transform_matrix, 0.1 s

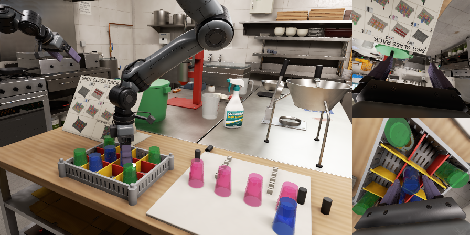R 219 -114 922, 0 0 -100, -77 -64 0, 58. L 423 309 1216, 77 0 -64, 0 100 0, 94. Base. Camera -406 -550 1307, 88 36 -31, 38 -92 3
right matrix: 0.642 -0.767 0.005 0.219 -0.767 -0.642 0.000 -0.114 0.003 -0.004 -1.000 0.922; gripper: 0.058
left matrix: -0.643 0.000 0.766 0.423 -0.003 1.000 -0.003 0.309 -0.766 -0.004 -0.643 1.216; gripper: 0.094
base: 0.000 0.000 0.000

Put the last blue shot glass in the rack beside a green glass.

right matrix: 0.641 -0.767 0.006 0.219 -0.767 -0.641 0.001 -0.114 0.003 -0.005 -1.000 0.924
left matrix: -0.643 0.001 0.766 0.423 -0.002 1.000 -0.003 0.309 -0.766 -0.004 -0.643 1.216
